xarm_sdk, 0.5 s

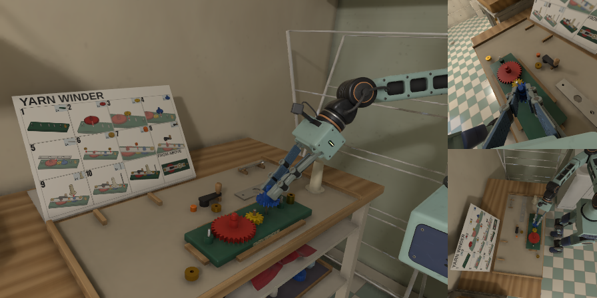R 396 74 99, 25 61 -76, 93 -37 0, 18. Base. Camera -2 589 416, 70 -63 -34, -66 -75 4
arm.set_servo_cartesian([395.7, 73.7, 98.5, 179.9, -40.9, 68.1])
arm.set_gripper_position(113)
base.move(0.0, 0.0, 0.0)

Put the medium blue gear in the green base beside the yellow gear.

arm.set_servo_cartesian([395.7, 73.8, 91.2, 179.9, -40.8, 67.6])
arm.set_gripper_position(59)
base.move(-0.1, 0.0, 0.0)
